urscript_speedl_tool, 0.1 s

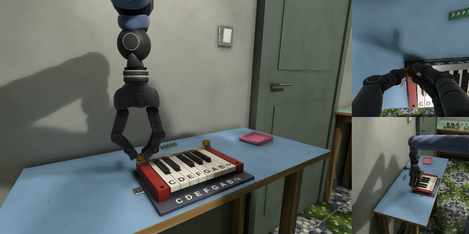R -96 179 446, 0 100 1, 93 0 37, 11, tips 0 -19 176, 15 15 178, -15 14 177. Base. Camera 1047, 0 20 98, 100 1 0

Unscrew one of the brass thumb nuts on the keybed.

speedl(in_tool([0.000, 0.000, 0.000, 0.00, 0.00, -1.76]), a=5)
rq_move(255)
set_thumb([0.000, 0.000, 0.000])
set_index([0.000, 0.000, 0.000])
set_middle([0.000, 0.000, 0.000])
set_base([0.000, 0.000, 0.00])
